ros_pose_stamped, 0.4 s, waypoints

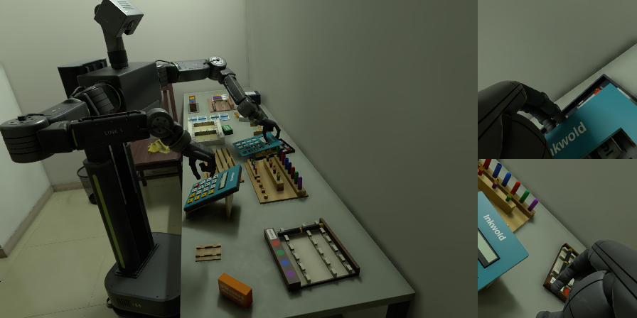R 471 -316 212, 0 0 -100, 91 42 0, 14, tips 13 21 105, 13 58 106, 6 36 62, -8 33 55, -18 33 50. L 564 321 57, 9 5 -99, -84 -53 -10, 39, tips 12 -13 104, 20 -64 106, 5 -64 105, -9 -36 47, -18 -35 43. Base. Camera 777 -1018 640, -25 86 -45, 97 24 -7
right_pose: {position: {x: 0.4715, y: -0.3164, z: 0.2125}, orientation: {x: -0.537, y: -0.844, z: 0.000, w: 0.000}}
right_gripper: {position: 0.0136}
right_thumb: {thumb_x: 0.0128, thumb_y: 0.0208, thumb_z: 0.1048}
right_index: {index_x: 0.0125, index_y: 0.0577, index_z: 0.1055}
right_middle: {middle_x: 0.0057, middle_y: 0.0362, middle_z: 0.0617}
right_ring: {ring_x: -0.0083, ring_y: 0.0333, ring_z: 0.0551}
right_little: {little_x: -0.0177, little_y: 0.0329, little_z: 0.0503}
left_pose: {position: {x: 0.5637, y: 0.3210, z: 0.0570}, orientation: {x: -0.874, y: 0.482, z: -0.028, w: 0.044}}
left_gripper: {position: 0.0386}
left_thumb: {thumb_x: 0.0125, thumb_y: -0.0131, thumb_z: 0.1043}
left_index: {index_x: 0.0199, index_y: -0.0643, index_z: 0.1055}
left_middle: {middle_x: 0.0048, middle_y: -0.0643, middle_z: 0.1050}
left_ring: {ring_x: -0.0086, ring_y: -0.0358, ring_z: 0.0467}
left_little: {little_x: -0.0184, little_y: -0.0350, little_z: 0.0425}
base: {forward: 0.0000, left: 0.0000, turn_left: 0.000}

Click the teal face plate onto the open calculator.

right_pose: {position: {x: 0.4717, y: -0.3166, z: 0.2123}, orientation: {x: -0.537, y: -0.844, z: 0.000, w: 0.000}}
right_gripper: {position: 0.0133}
right_thumb: {thumb_x: 0.0127, thumb_y: 0.0210, thumb_z: 0.1048}
right_index: {index_x: 0.0123, index_y: 0.0580, index_z: 0.1055}
right_middle: {middle_x: 0.0057, middle_y: 0.0363, middle_z: 0.0619}
right_ring: {ring_x: -0.0084, ring_y: 0.0335, ring_z: 0.0546}
right_little: {little_x: -0.0175, little_y: 0.0329, little_z: 0.0505}
left_pose: {position: {x: 0.6048, y: 0.3381, z: 0.0529}, orientation: {x: -0.878, y: 0.478, z: -0.033, w: 0.019}}
left_gripper: {position: 0.0238}
left_thumb: {thumb_x: 0.0137, thumb_y: -0.0258, thumb_z: 0.1023}
left_index: {index_x: 0.0190, index_y: -0.0589, index_z: 0.1041}
left_middle: {middle_x: 0.0054, middle_y: -0.0578, middle_z: 0.1033}
left_ring: {ring_x: -0.0087, ring_y: -0.0360, ring_z: 0.0465}
left_little: {little_x: -0.0180, little_y: -0.0350, little_z: 0.0425}
base: {forward: 0.0001, left: -0.0002, turn_left: 0.000}
